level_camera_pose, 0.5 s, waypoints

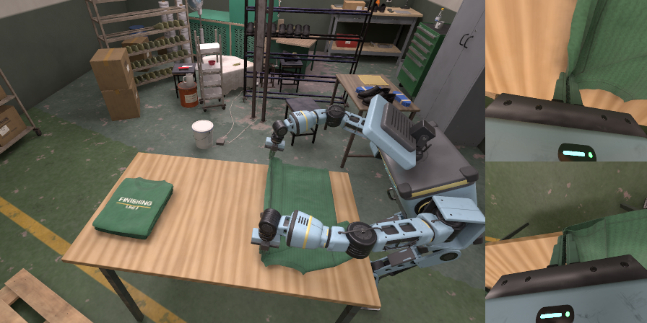R 180 990 1203, -16 99 1, 98 16 -14, 4. L 92 991 579, -7 100 1, 99 7 -14, 4. Base. Camera 1045, 1 65 76, 100 -1 0
R545748551484599501598516486004 L523748395493600501599507486004 B500500500

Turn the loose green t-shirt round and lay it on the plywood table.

R540754551473596503595527486002 L518754395488599501598512486002
